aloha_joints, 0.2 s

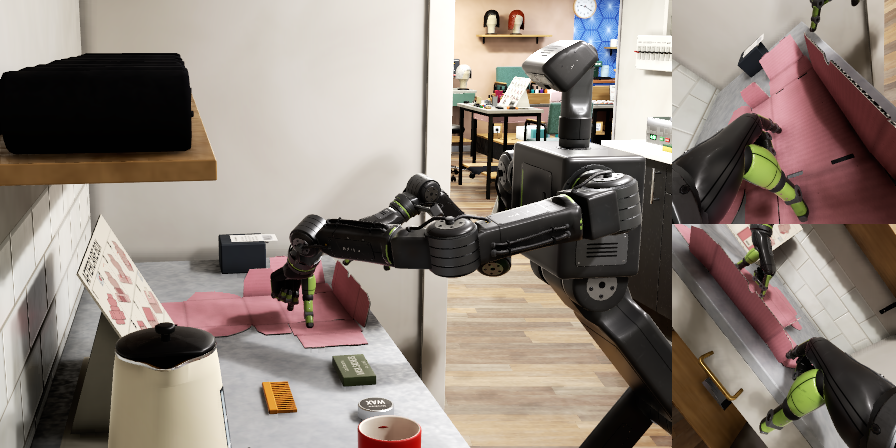R joints -6 38 18 141 44 -82 1, 384 -301 50, 27 -6 -96, 92 32 24, 70, tips 15 -12 123, 15 101 125, 6 44 74, -10 40 66, -22 39 60. L joints 78 10 -82 56 102 -56 -41, 577 -51 10, 1 -5 -100, -20 98 -5, 79, tips 14 21 118, 15 -104 124, 6 -43 74, -10 -40 66, -21 -39 60. Torso joints 396. Base. Camera 815 1769 576, -17 -97 -20, -99 17 0
[1.369, 0.183, -1.439, 0.981, 1.787, -0.976, -0.720, 0.82, 0.014, 0.021, 0.118, 0.015, -0.104, 0.124, 0.006, -0.043, 0.074, -0.010, -0.040, 0.066, -0.021, -0.039, 0.060, -0.106, 0.667, 0.318, 2.467, 0.762, -1.430, 0.018, 0.73, 0.015, -0.012, 0.123, 0.015, 0.101, 0.125, 0.006, 0.044, 0.074, -0.010, 0.040, 0.066, -0.022, 0.039, 0.060, 0.396, 0.000, 0.000, 0.000]

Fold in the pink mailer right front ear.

[1.355, 0.163, -1.458, 0.947, 1.781, -0.997, -0.747, 0.67, 0.010, 0.015, 0.120, 0.020, -0.091, 0.127, 0.006, -0.043, 0.074, -0.010, -0.040, 0.066, -0.021, -0.039, 0.060, -0.172, 0.595, 0.284, 2.418, 0.676, -1.312, -0.051, 0.73, 0.015, -0.013, 0.123, 0.015, 0.105, 0.124, 0.006, 0.044, 0.075, -0.010, 0.040, 0.066, -0.021, 0.039, 0.060, 0.394, 0.000, 0.000, 0.000]
